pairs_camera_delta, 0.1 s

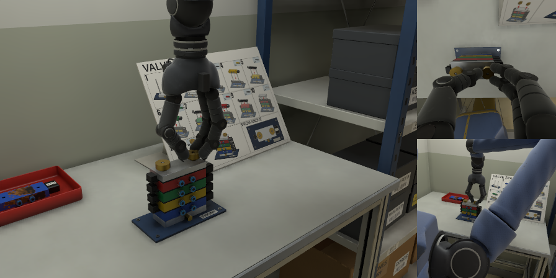R -32 18 752, 0 93 36, 82 -20 54, 14, tips 0 -19 176, 15 17 177, -15 17 177. Base. Camera 427, 0 -93 -36

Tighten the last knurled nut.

position x=+0 y=-1 z=+1 rotation rx=-0.1 ry=+22.4 rz=+8.6 grip=-14 thumb thumb_x=+0 thumb_y=+15 thumb_z=-6 index index_x=+0 index_y=-10 index_z=-4 middle middle_x=+0 middle_y=-12 middle_z=-5 | base forward=+0 left=+0 turn_left=+0.0
